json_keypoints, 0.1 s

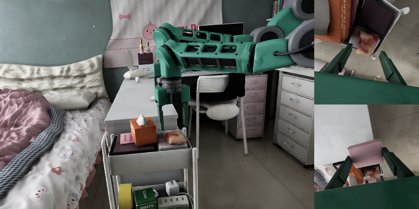R 411 -317 813, 0 0 -100, -100 0 0, 83. L 419 -122 748, 0 0 -100, -98 -18 0, 76. Base. Camera 509 582 1033, -5 -96 -28, -100 7 -7
{"right": {"points": [411.0, -316.7, 933.0, 462.4, -316.9, 812.9, 359.2, -316.4, 813.1]}, "left": {"points": [419.2, -122.2, 868.1, 372.0, -130.9, 748.1, 466.4, -113.4, 748.1]}, "base": [0.0, 0.0, 0.000]}

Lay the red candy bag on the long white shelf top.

{"right": {"points": [411.0, -316.7, 933.2, 459.3, -316.9, 813.1, 362.4, -316.4, 813.3]}, "left": {"points": [419.0, -122.1, 840.8, 372.0, -130.5, 720.7, 466.5, -113.8, 720.9]}, "base": [-0.2, 0.2, 0.000]}
